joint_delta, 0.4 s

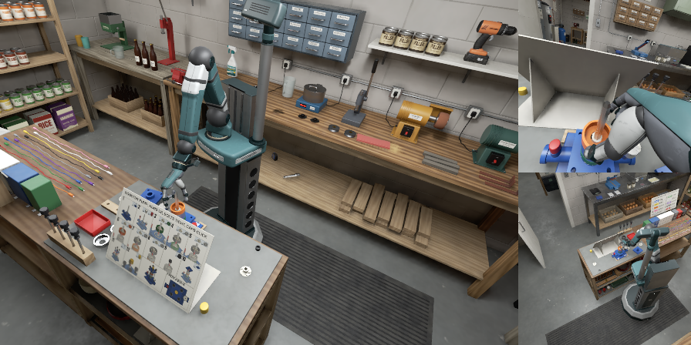R joints -25 19 142 -26 41, 457 224 173, 6 47 -88, 99 -12 1, 44, tips 15 6 124, 15 87 126, 6 43 74. Torso joints 674. Base. Camera 857 1003 1008, -60 -52 -61, -70 70 9

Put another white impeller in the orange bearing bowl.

R508449507549492483t500512500i500489500m500500500
